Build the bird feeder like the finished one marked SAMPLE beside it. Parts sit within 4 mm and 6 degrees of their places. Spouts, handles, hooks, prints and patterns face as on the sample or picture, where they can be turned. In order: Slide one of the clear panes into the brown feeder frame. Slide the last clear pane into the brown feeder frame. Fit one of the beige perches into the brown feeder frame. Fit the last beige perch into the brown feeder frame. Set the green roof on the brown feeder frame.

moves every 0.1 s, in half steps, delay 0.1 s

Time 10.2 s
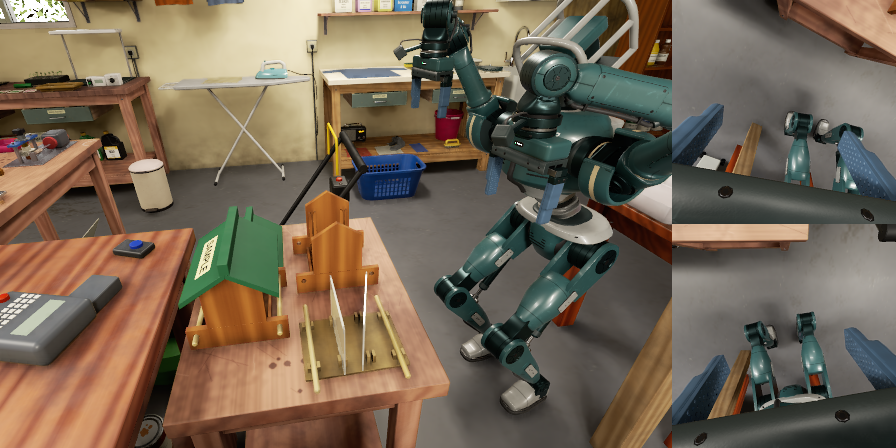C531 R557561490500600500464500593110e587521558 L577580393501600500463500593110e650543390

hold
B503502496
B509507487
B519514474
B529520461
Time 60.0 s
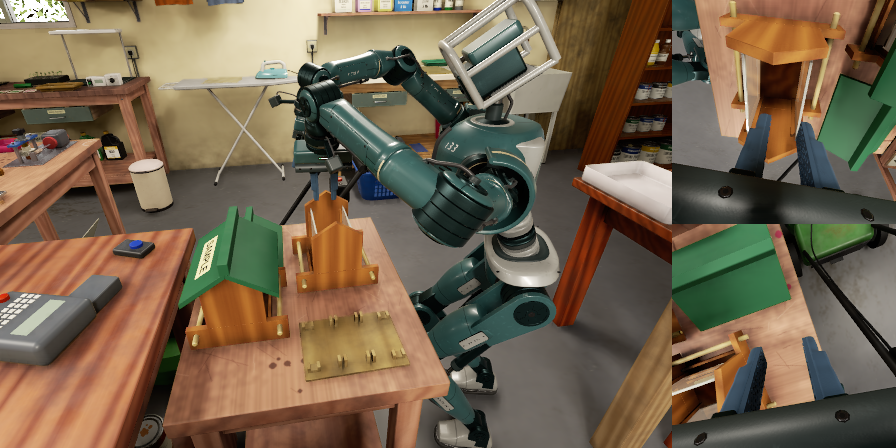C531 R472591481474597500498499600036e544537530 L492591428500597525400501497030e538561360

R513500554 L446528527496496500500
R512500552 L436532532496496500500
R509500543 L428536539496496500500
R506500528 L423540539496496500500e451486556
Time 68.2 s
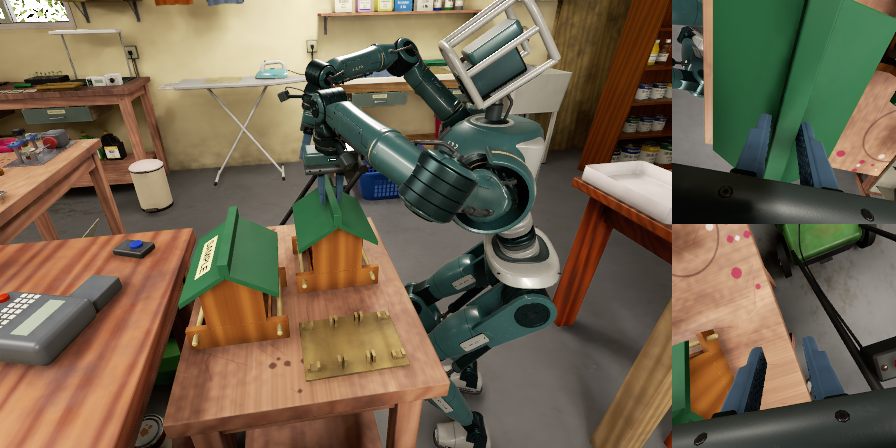C531 R475591496474597500498499600036e547533544 L495597436499599513401501484029e534556365

hold
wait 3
L500492500
L500484500
L500468496
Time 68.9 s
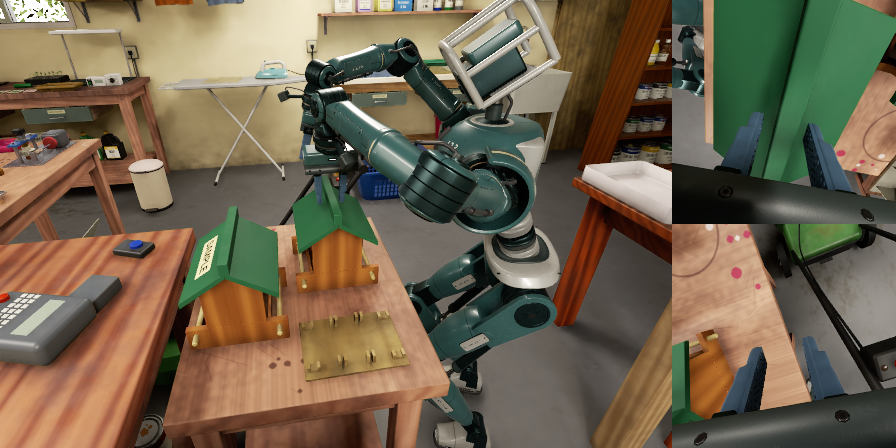C531 R475591496474597500498499600036e547533544 L495596436499599513401501484039e534555365

L502454490
L503438485
L503428480e514478504
L504432478e515478503
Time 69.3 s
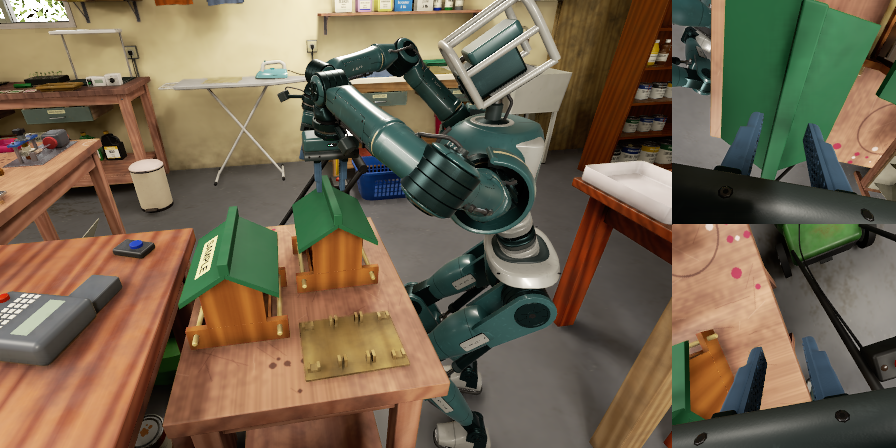C531 R475591496474597500498499600036e547533544 L495587434499599513401501484039e535553366

L506440477
L503456480
L502472487
L502488495
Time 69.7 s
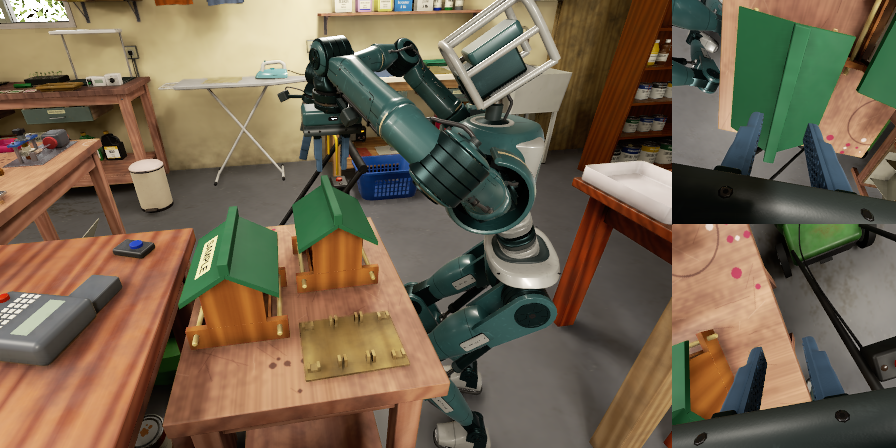C531 R475591496474597500498499600036e548533544 L496574430499599513401501484039e538550366

hold
hold
hold
hold
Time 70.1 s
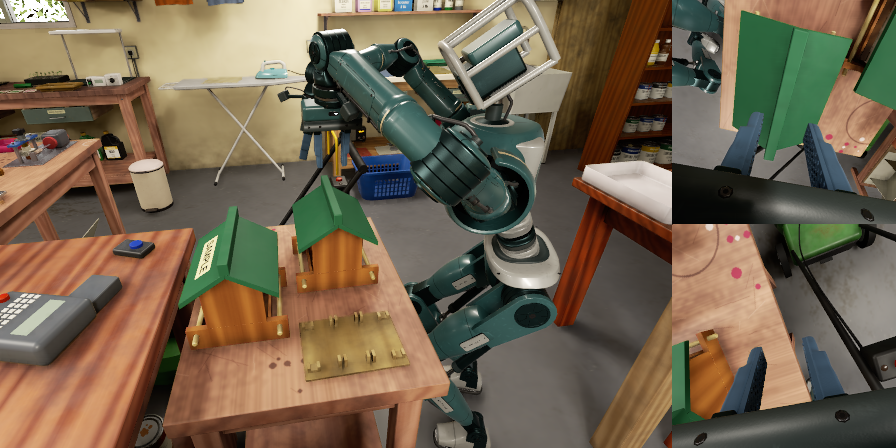C531 R475591496474597500498499600036e548533544 L496572429499599513401501484039e538549366

hold
hold
hold
hold
